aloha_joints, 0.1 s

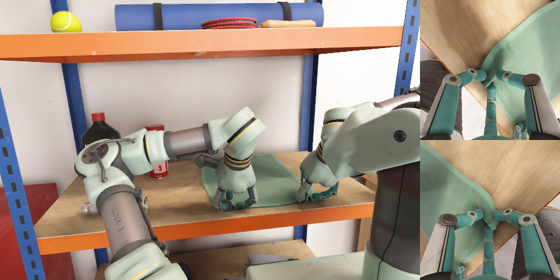R joints 146 31 -118 127 -101 77 65, 441 -126 964, 50 1 -87, -87 -2 -50, 25, tips 0 -23 145, 16 8 143, -20 7 144. L joints 112 27 -75 121 -133 131 49, 435 84 964, 43 1 -90, 90 2 43, 23, tips 0 22 145, 16 -7 143, -19 -7 143. Torso joints 156. Camera -172 209 1300, 96 -12 -26, -13 -99 -4
[1.952, 0.463, -1.302, 2.118, -2.325, 2.281, 0.849, 0.17, 0.000, 0.022, 0.145, 0.016, -0.007, 0.143, -0.019, -0.007, 0.143, 2.552, 0.548, -2.063, 2.217, -1.763, 1.346, 1.134, 0.18, 0.000, -0.023, 0.145, 0.016, 0.008, 0.143, -0.020, 0.007, 0.144, 0.156]

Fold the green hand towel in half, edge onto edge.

[1.947, 0.454, -1.307, 2.117, -2.328, 2.280, 0.854, 0.00, 0.000, 0.007, 0.138, -0.001, 0.001, 0.134, 0.000, 0.001, 0.134, 2.545, 0.538, -2.064, 2.216, -1.767, 1.346, 1.142, 0.12, 0.000, -0.017, 0.143, 0.009, 0.006, 0.141, -0.012, 0.006, 0.142, 0.156]
